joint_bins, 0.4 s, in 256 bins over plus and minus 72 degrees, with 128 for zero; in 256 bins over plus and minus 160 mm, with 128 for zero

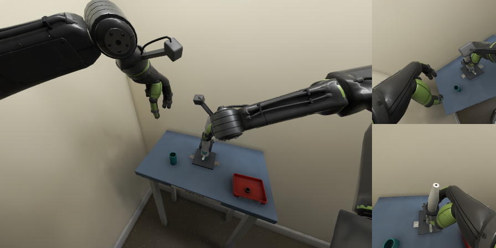R joints -43 137 51 131 67 -78 154, 469 -198 157, 42 27 -87, 54 -84 0, 32, tips 14 24 124, 24 71 125, 6 71 125, -10 42 56, -22 42 51. L joints 120 20 -84 91 93 -78 46, 468 -28 301, 0 0 -100, -86 51 0, 52, tips 15 -13 124, 23 -80 125, 6 -80 125, -10 -40 66, -21 -39 59. Torso joints 299. Base. Camera 109 -22 486, 80 -19 -57, -23 -97 0

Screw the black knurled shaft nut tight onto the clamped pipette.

129 122 126 130 123 136 117 102 125 104 135 130 143 131 129 143 132 128 128 128 128 128 128 128 128 128 128 128 128 128 138 128 128 128 128 128 128 128 128 128 128 128 128 128 128 128 128 128 128 128
